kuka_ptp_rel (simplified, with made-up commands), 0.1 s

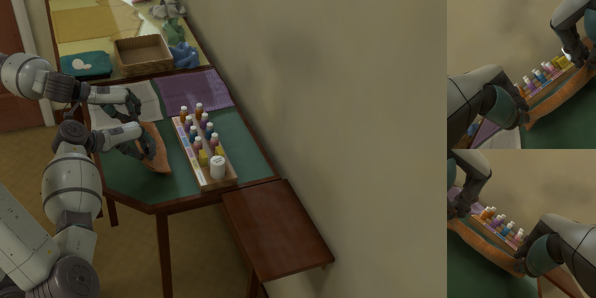R joints 56 41 -78 133 -23 -83 74, 551 -24 90, 48 0 -88, 87 14 48, 0, tips 22 43 155, 31 63 155, 5 62 155. L joints 22 47 -38 137 -18 -61 57, 549 155 88, 48 0 -88, -87 14 -48, 0, tips 22 -43 154, 30 -63 155, 6 -62 154. Torso joints 490. Base. Camera 379 -1128 1134, 26 68 -68, 94 -33 3

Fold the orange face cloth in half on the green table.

R: PTP_REL {A1 0.03, A2 0.05, A3 -0.78, A4 0.00, A5 -0.26, A6 -0.28, A7 0.48}
L: PTP_REL {A1 -0.61, A2 0.10, A3 -0.07, A4 0.04, A5 -0.34, A6 0.10, A7 0.28}
